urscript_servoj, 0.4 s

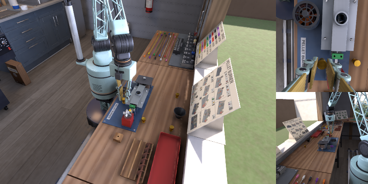R joints 141 22 111 -1 46 -135, -495 -417 147, -2 -1 -100, -10 -99 1, 24. Torso joints 22. Base. Camera -1151 -692 823, 72 21 -66, 30 -95 3
servoj([2.4651, 0.3922, 1.9317, -0.0137, 0.7976, -2.3539])
rq_move(220)
set_torso([0.022])
set_base([0.000, 0.000, 0.0000])

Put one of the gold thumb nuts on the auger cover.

servoj([2.4042, 0.3565, 2.0158, 0.0023, 0.7642, -2.6199])
rq_move(255)
set_base([0.000, 0.000, -0.0001])
